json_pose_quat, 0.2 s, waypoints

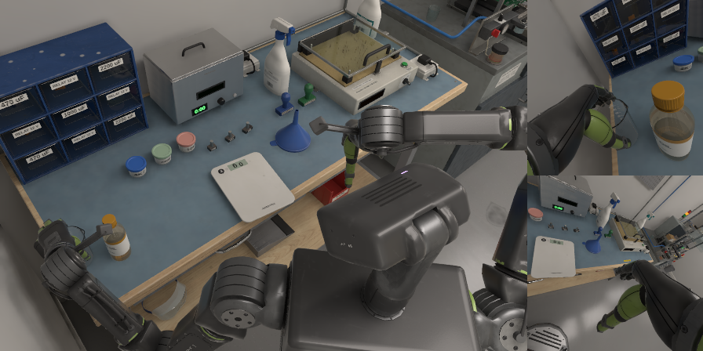R 359 37 317, 0 0 -100, 100 0 0, 96, tips 15 -12 123, 21 106 124, 4 106 125, -13 107 122, -28 104 102. L 223 649 77, 37 4 -93, -58 -77 -27, 82, tips 15 0 125, 21 -97 126, 4 -98 125, -12 -99 122, -28 -99 105. Camera -297 184 1004, 65 3 -76, 10 -99 5
{"right": {"position": [0.359, 0.037, 0.317], "rotation": [0.000, -0.707, -0.707, 0.001], "gripper": 0.096, "thumb": [0.015, -0.012, 0.123], "index": [0.021, 0.106, 0.124], "middle": [0.004, 0.106, 0.125], "ring": [-0.013, 0.107, 0.122], "little": [-0.028, 0.104, 0.102]}, "left": {"position": [0.223, 0.649, 0.077], "rotation": [0.084, -0.924, 0.331, -0.170], "gripper": 0.082, "thumb": [0.015, 0.000, 0.125], "index": [0.021, -0.097, 0.126], "middle": [0.004, -0.098, 0.125], "ring": [-0.012, -0.099, 0.122], "little": [-0.028, -0.099, 0.105]}}

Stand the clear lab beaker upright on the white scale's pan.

{"right": {"position": [0.359, 0.038, 0.317], "rotation": [0.000, -0.707, -0.707, 0.000]}, "left": {"position": [0.223, 0.649, 0.076], "rotation": [0.081, -0.926, 0.330, -0.166], "gripper": 0.087, "thumb": [0.015, 0.004, 0.124], "index": [0.021, -0.098, 0.125]}}
